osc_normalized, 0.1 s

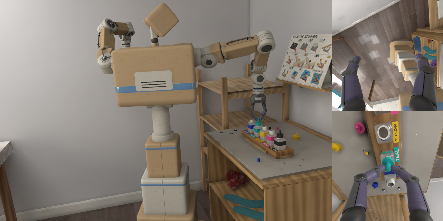R 148 -555 155, 0 0 -100, -16 99 0, 10, tips 0 -13 147, 0 13 147. L 454 280 450, 0 0 -100, 0 -100 0, 126, tips 0 75 146, 0 -74 147. Base. Camera -1634 -292 679, 96 15 -24, 14 -99 -8

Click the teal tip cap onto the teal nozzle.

[0.000, -0.001, 0.005, 0.000, 0.000, 0.000, 1.00, 0.000, 0.014, -0.009, 0.000, -0.021, -0.013, 0.000, 0.000, 0.000, 0.000, 0.000, 0.000, -1.00, 0.000, 0.000, 0.000, 0.000, 0.000, 0.000, 0.000, 0.000, 0.000]
